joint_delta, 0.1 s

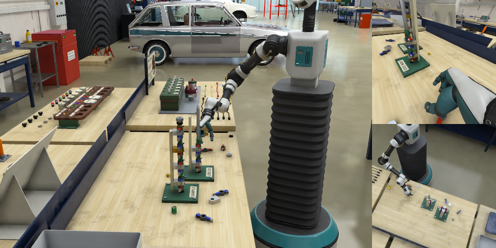R joints -24 46 101 28 -28 64, 392 -434 829, 29 41 -87, 82 -58 0, 31, tips 15 15 125, 15 79 126, 6 44 74, -10 40 66, -22 39 60. Torso joints 411. Base. Camera 2194 287 1587, -86 -40 -32, -42 91 -1

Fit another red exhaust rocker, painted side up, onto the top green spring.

R482559470742558260501t500500500i500501500m500500500r500501500l500500500 B500500500
